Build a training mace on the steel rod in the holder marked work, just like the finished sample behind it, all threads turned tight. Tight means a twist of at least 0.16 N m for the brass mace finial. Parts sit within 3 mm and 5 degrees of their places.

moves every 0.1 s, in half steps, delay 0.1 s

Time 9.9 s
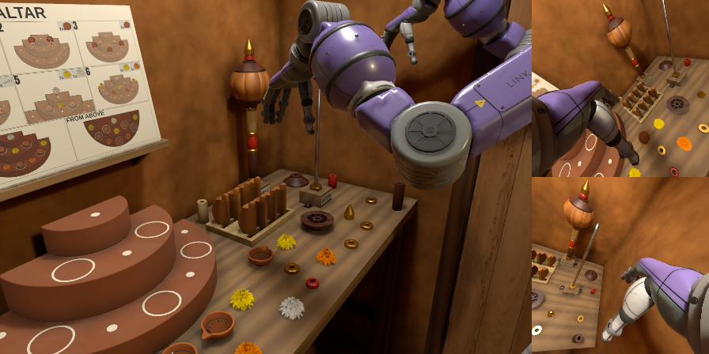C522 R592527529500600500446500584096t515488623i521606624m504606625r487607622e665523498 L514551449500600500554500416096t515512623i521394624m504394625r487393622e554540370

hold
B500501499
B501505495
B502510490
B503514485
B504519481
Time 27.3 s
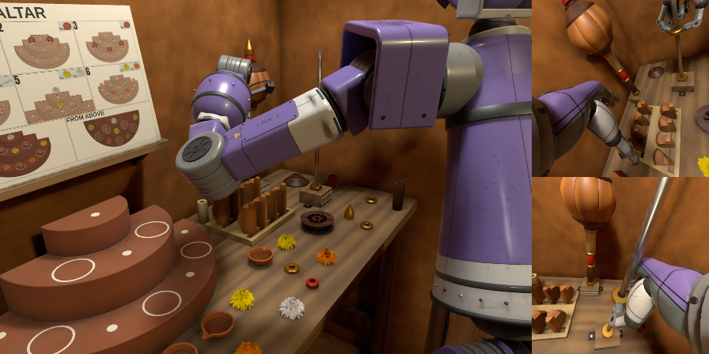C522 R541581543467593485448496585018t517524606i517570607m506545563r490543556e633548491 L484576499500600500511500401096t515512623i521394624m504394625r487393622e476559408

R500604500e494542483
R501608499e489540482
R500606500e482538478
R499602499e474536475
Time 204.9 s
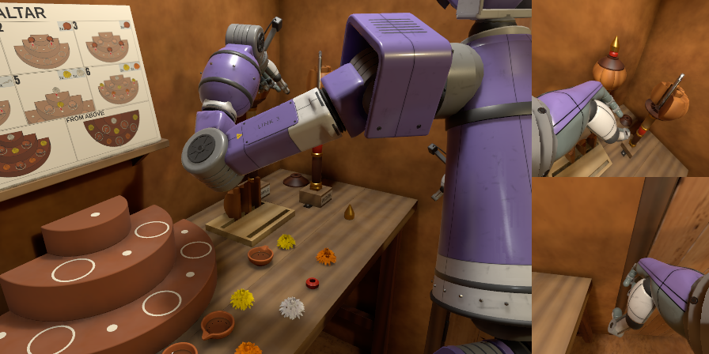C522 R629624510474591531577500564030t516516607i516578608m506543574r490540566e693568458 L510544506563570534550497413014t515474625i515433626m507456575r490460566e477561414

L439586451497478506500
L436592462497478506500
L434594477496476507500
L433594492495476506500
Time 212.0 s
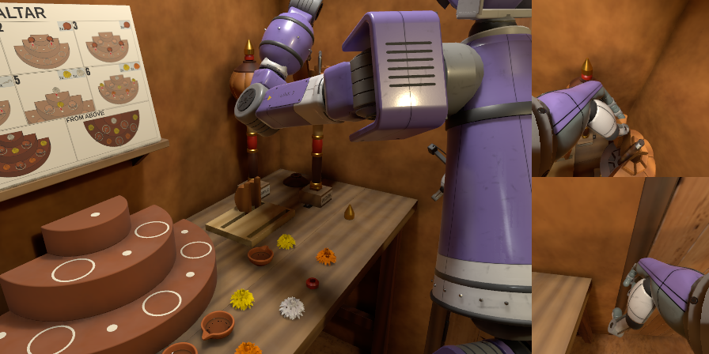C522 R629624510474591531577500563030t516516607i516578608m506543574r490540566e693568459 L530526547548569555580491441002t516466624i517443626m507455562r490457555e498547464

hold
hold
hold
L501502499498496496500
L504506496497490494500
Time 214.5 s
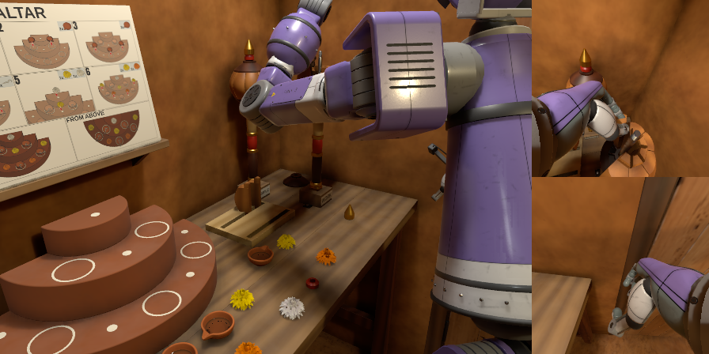C522 R629624510474591531577500564030t516516607i516578608m506543574r490540566e693568458 L533531548545576547580488442002t517466624i517443626m507455562r490457555e500545467

L505500513500538500500
L505500510501538499500
L505500510501540499500
L506500511500538500500
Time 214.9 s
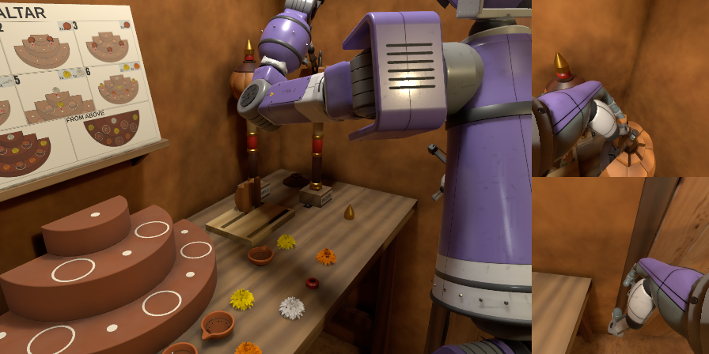C522 R629624510474591531577500564030t516516607i516578608m506543574r490540566e693568458 L534531550555576535564489424002t517466624i517443626m507455562r490457555e499545466

L509500511500538500500
L510500510500538500500
L509500508500538500500
L510500507500538500500
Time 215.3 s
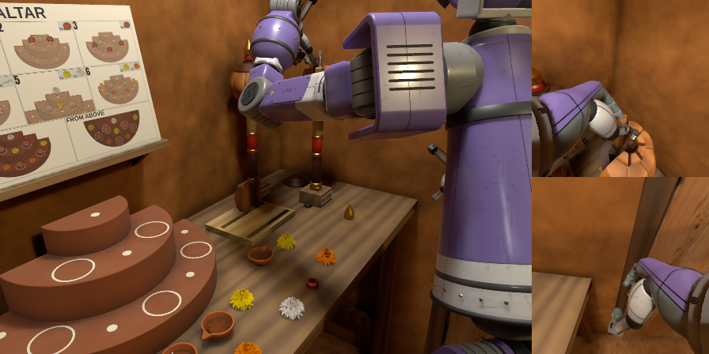C522 R629624510474591531577500563030t516516607i516578608m506543574r490540566e693568458 L536531551562576518540489409002t517466624i517443626m507455562r490457555e500543467

L510500507501536499500
L509500505501530499500
L504500504500516500500
hold
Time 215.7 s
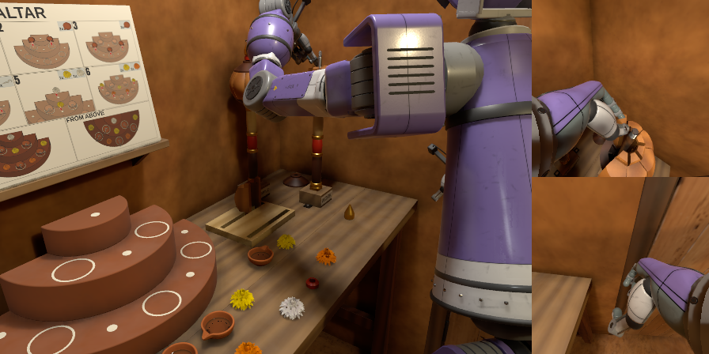C522 R629624510474591531577500563030t516516607i516578608m506543574r490540566e693568458 L538531552565576502515489402002t517466624i517443626m507455562r490457555e503540470

hold
L501500499500500500500t501488496i501513495
Lt500496499i500504499
Lt500501500i500499500
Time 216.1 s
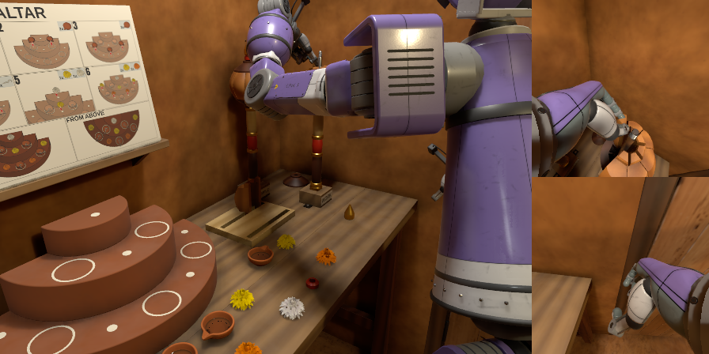C522 R629624510474591531577500564030t516516607i516578608m506543574r490540566e693568458 L539531552565576500513489401003t516467624i516443626m507455562r490457555e503540470

Lt501501500i501498500
Lt501501500i501498500
Lt500502500i500498500
Lt500503500i500497500
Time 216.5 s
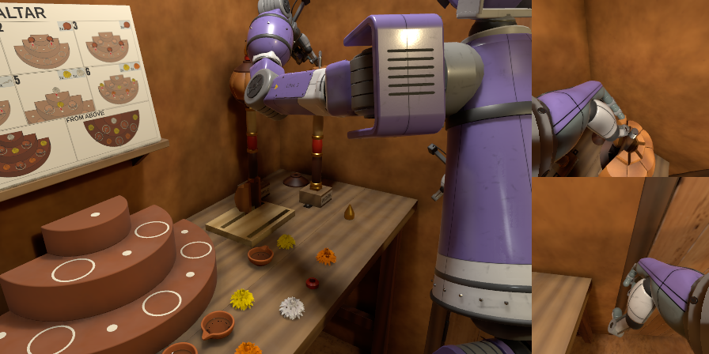C522 R629624510474591531577500564030t516516607i516578608m506543574r490540566e693568458 L539531552565576500513489401006t517468624i517441626m507455562r490457555e503540470

Lt500503500
hold
Lt499500500i499497500m500501504r500502503
L500498500t499498500i499498500m500502507r500501505
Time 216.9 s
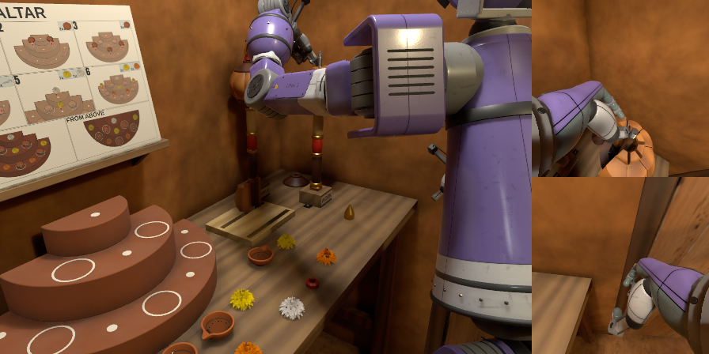C522 R629624510474591531577500564030t516516607i516578608m506543574r490540566e693568458 L539531552565576500513489401010t517472624i517438626m507455562r490457556e503540470

L499490501m500502508r500501505
L499482501t499499500i499500499m500500504r500501506
L500478503m500500502r500501505
L499480504m499500502r500501504
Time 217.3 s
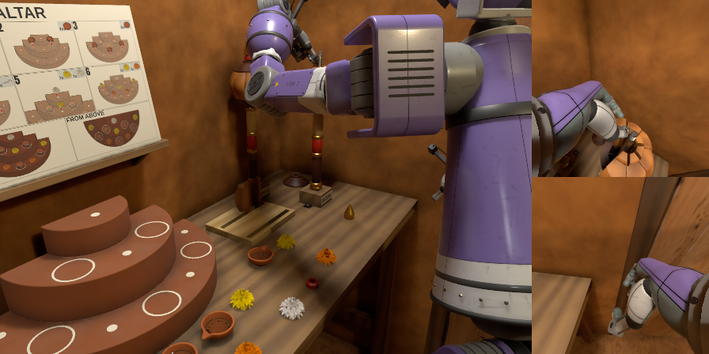C522 R629624510474591531577500564030t516516607i516578608m506543574r490540566e693568458 L538528552565576500513489401009t515470624i516436625m507457570r490459563e504538471

L496488516
L495498523m500500502r500501501
L496508519m500500502
L499514507m500499502
